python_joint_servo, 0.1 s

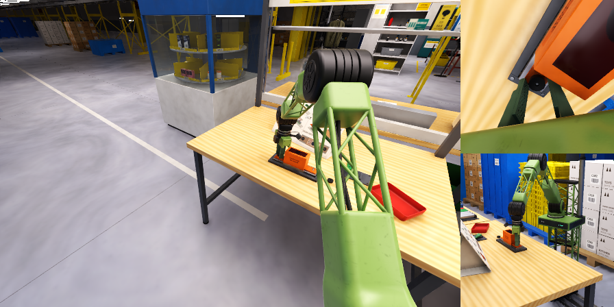R joints -18 47 84 0 49 77, 929 277 35, 0 0 -100, -86 -51 0, 35. Torso joints 608. Base. Camera 22 226 666, 76 29 -58, 35 -93 0
arm.servo_j([-0.309, 0.820, 1.469, -0.001, 0.856, 1.344])
arm.gripper.move(0.035)
torso.move(0.608)
base.move(0.000, 0.000, 0.000)

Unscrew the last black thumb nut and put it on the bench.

arm.servo_j([-0.308, 0.820, 1.469, 0.001, 0.856, 1.682])
